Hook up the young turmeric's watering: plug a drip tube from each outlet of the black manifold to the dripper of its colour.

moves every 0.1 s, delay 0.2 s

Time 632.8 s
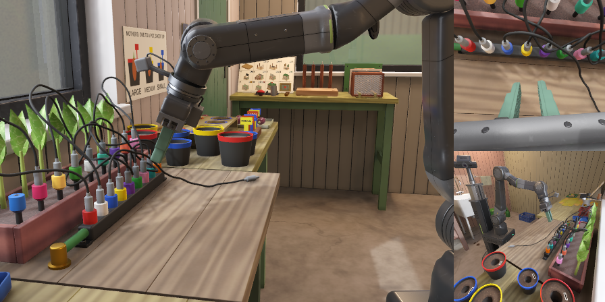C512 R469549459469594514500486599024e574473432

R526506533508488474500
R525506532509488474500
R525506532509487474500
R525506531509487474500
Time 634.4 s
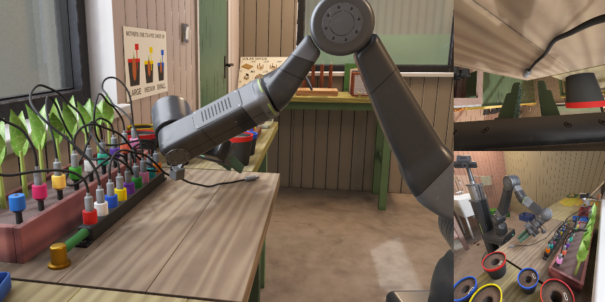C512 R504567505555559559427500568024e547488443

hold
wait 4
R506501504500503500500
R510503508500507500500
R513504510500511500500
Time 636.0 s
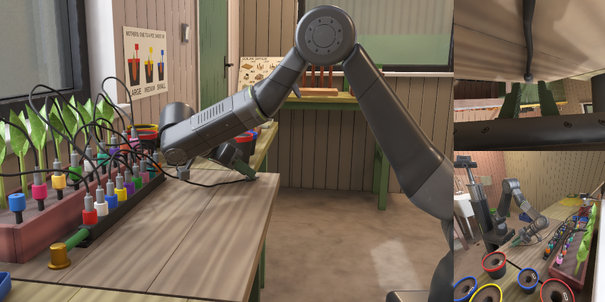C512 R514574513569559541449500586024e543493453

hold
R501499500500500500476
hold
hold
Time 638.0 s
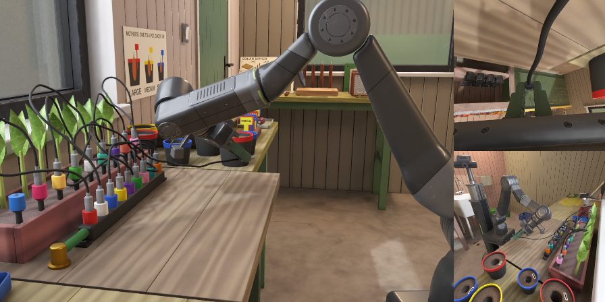C512 R507558503563568537453495588012e549487447

R468482446496508524500
R468482446495508524500
R467483445495509524500
R466483445495509524500
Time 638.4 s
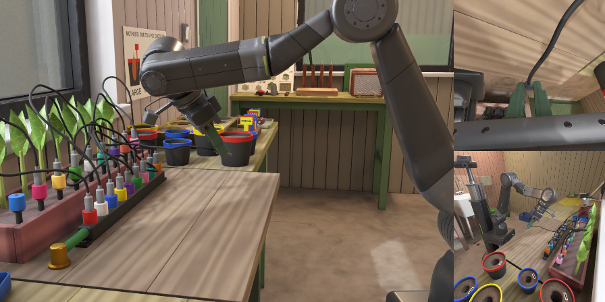C512 R491549477536590525469486594012e556482438

R466483445495508524500
R467483445495508524500
R466483446495509525500
R466483446495509525500
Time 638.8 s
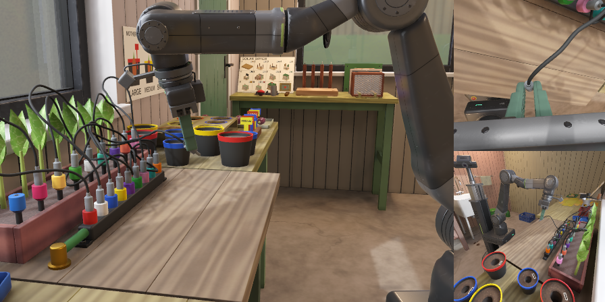C512 R478543456509598517484484597012e563478430

R466483446495508524500
R465483446496508524500
R465483446496508524500
R464484446495508524500
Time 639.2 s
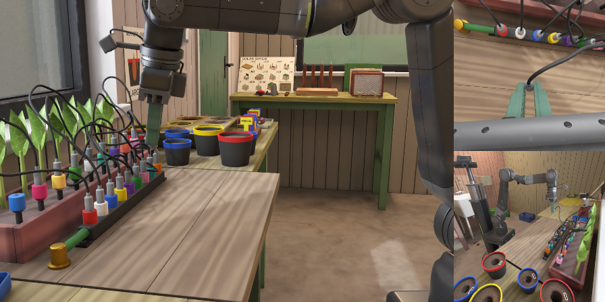C512 R463535432476596512502488599012e569475424

R461487451495508524500
R454501466497507520500
R448516483498505515500
R447525497498502509500
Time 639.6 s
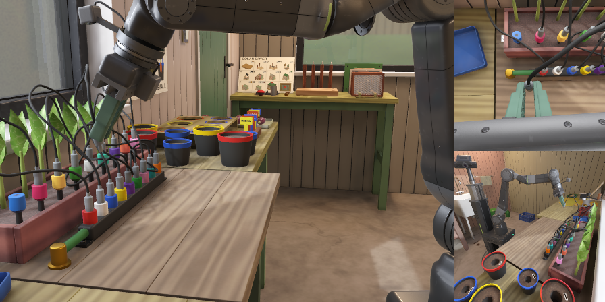C512 R445531412448584512517497599012e567477418

R453527506499501505500
R463524509
R474518507
R486509504
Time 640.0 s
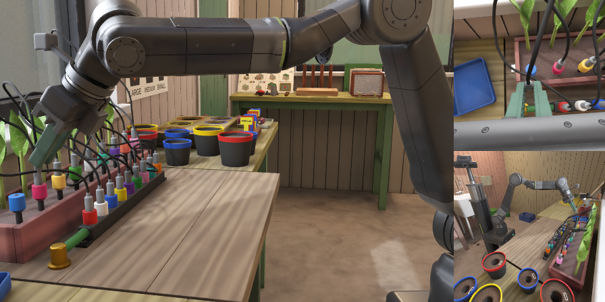C512 R425542413441580512519500598012e551486415

hold
hold
hold
hold
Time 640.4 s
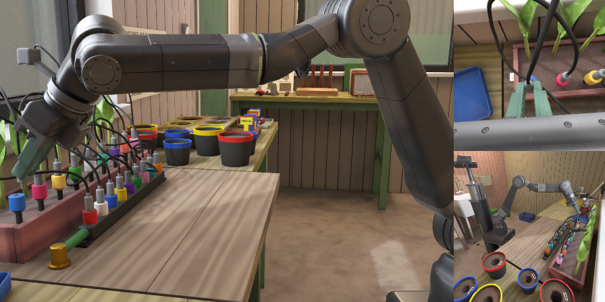C512 R421544413441580512519500598012e547489414

hold
R501499501
R501499502
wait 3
R494502502
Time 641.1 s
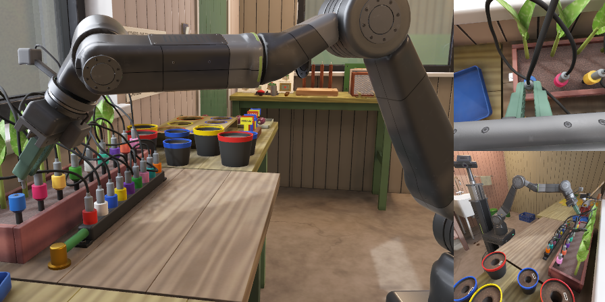C512 R421544414441580512519500598012e547489415

R488504503
R490506503
R497505501
R500505500
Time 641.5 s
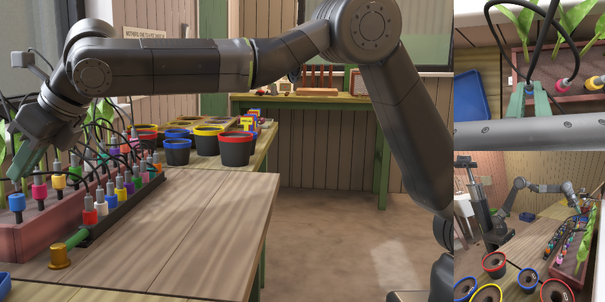C512 R417546415441580512519500598012e544491415

R501507500500499499500
R501510500
R500514500500500498500
R499516500
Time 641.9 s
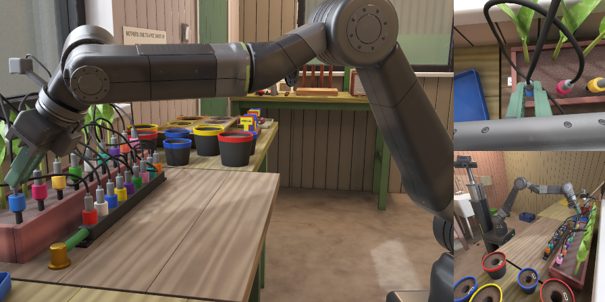C512 R418549415441580511519500598012e543492415

R499517500500500498500
R499517500500500497500
hold
R500508501500500498500
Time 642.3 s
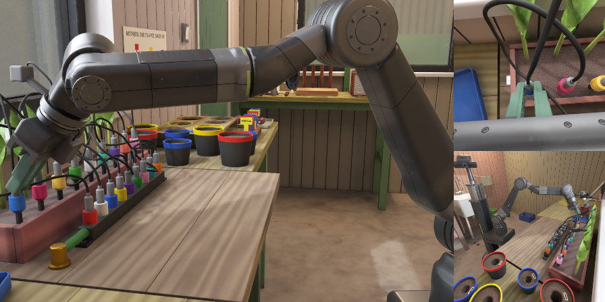C512 R418551415441580512519499598012e543492414

R500500501499500500500
R500498501
R500497500500500501500
hold
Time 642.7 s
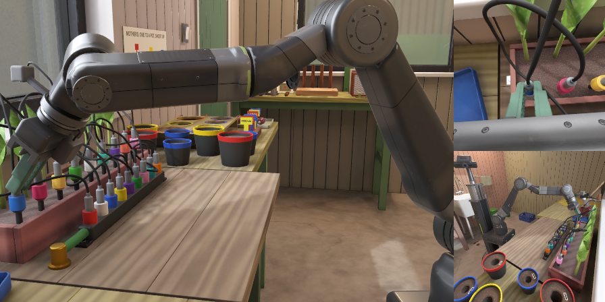C512 R418551415441580511519500598012e543492415

R500497500500500501500
hold
R500498501
R500501501500500500500
R500505500500500499512
R500506500
hold
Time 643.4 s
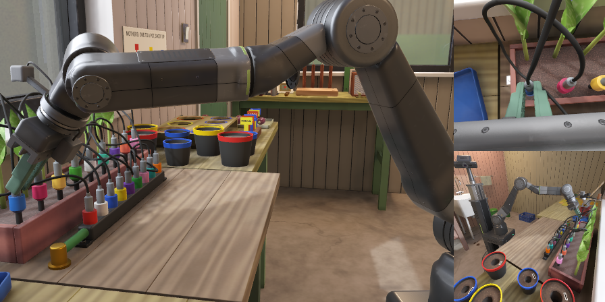C512 R418551415441580512519500598012e543492414

hold
R501498500
R510483499500500501500
R518471497500500502500
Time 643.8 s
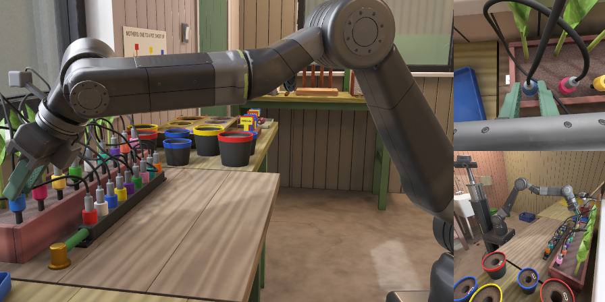C512 R417553415442581512519500598024e543492414

R526465496
R531463495
R534462495
R535462496
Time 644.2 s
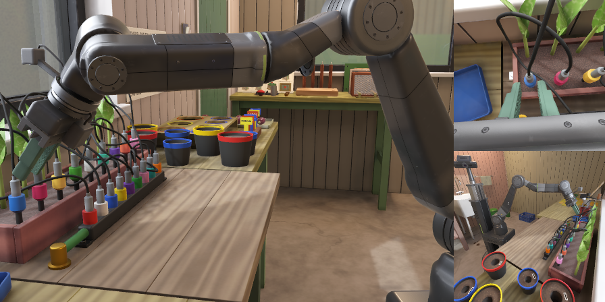C512 R426541413440579512519500598024e554484415

R537467502500499500500
R539473511
R540482520500499500500
R541490527500498500500
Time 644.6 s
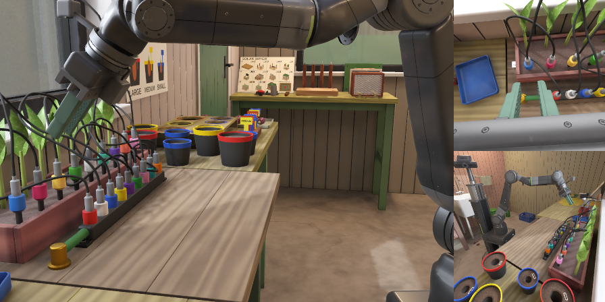C512 R443524414440579511518500598024e570476419

R541493530500498500500
R541494530500498500500
R540494530500498501500
R539495530
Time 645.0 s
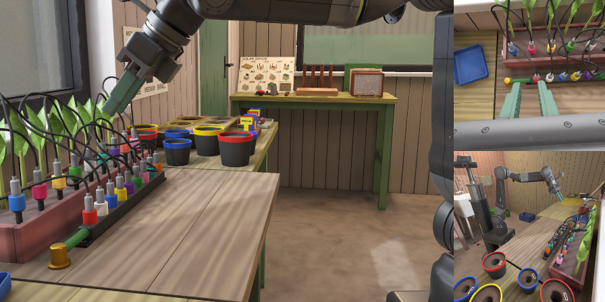C512 R459521424439579510516500599024e589469426

R533495525500499500500
R525496519
R513498510
R504500503
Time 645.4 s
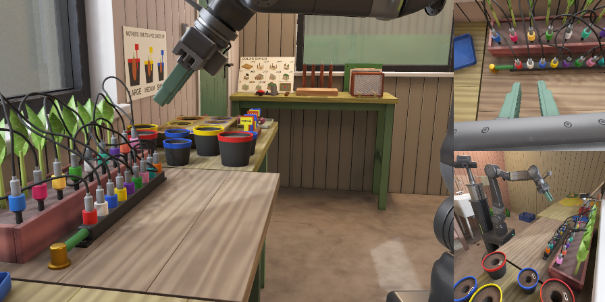C512 R475519437438578508513500599024e603467430

R500501500
hold
hold
hold
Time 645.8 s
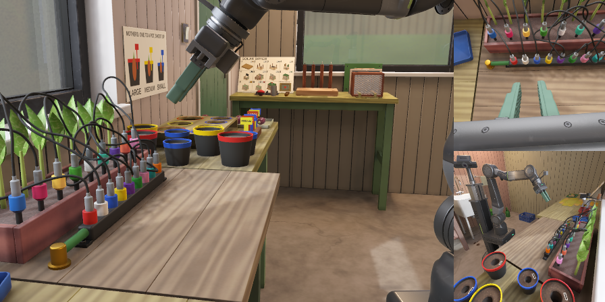C512 R476519438439579508513500599024e604467430

hold
R500500499
hold
hold
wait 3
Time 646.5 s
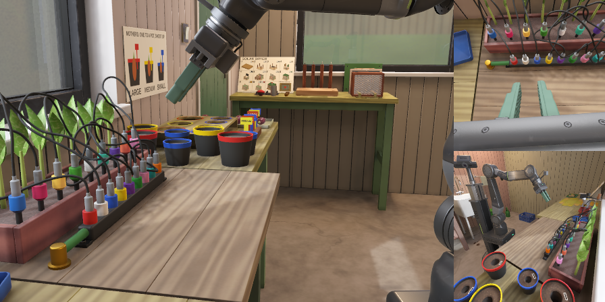C512 R476519437439579508513500599024e604467430

hold
hold
hold
hold
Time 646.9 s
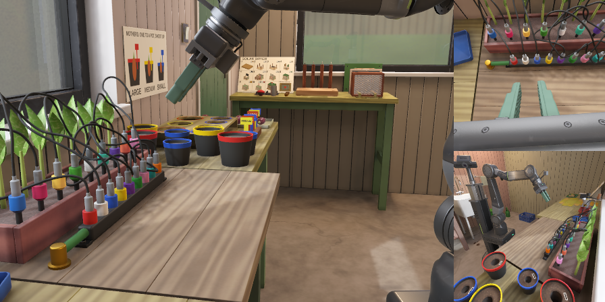C512 R476519437439579508513500599024e604467430

hold
hold
hold
hold
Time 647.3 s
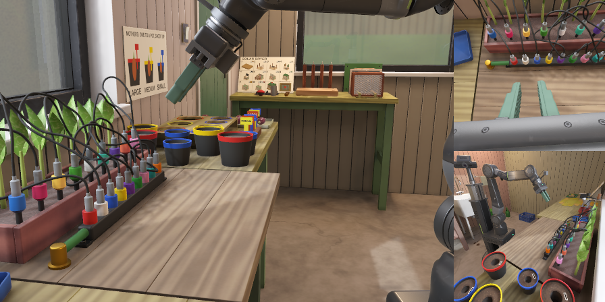C512 R476519437439579508513500599024e604467430

done
